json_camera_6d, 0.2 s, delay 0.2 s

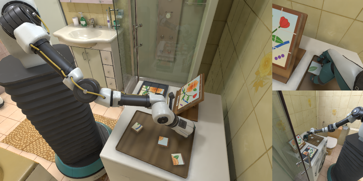R 240 190 763, 18 44 88, 93 22 -30, 38, tips 16 10 125, 15 83 125, 7 43 74, -10 40 66, -21 40 59. Base. Camera 674, -4 -75 -66
{"arm": {"position": [0.240, 0.190, 0.763], "rotation": [0.326, -0.869, 0.372, 0.928, 0.218, -0.303], "gripper": 0.038, "thumb": [0.016, 0.010, 0.125], "index": [0.015, 0.083, 0.125], "middle": [0.007, 0.043, 0.074], "ring": [-0.010, 0.040, 0.066], "little": [-0.021, 0.040, 0.059]}, "base": [0.000, 0.000, 0.000]}

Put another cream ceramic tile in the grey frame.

{"arm": {"position": [0.240, 0.192, 0.763], "rotation": [0.327, -0.868, 0.373, 0.928, 0.219, -0.303], "gripper": 0.021, "thumb": [0.015, 0.021, 0.125], "index": [0.015, 0.070, 0.126], "middle": [0.007, 0.043, 0.074], "ring": [-0.010, 0.040, 0.066], "little": [-0.021, 0.040, 0.060]}, "base": [0.000, 0.000, 0.000]}
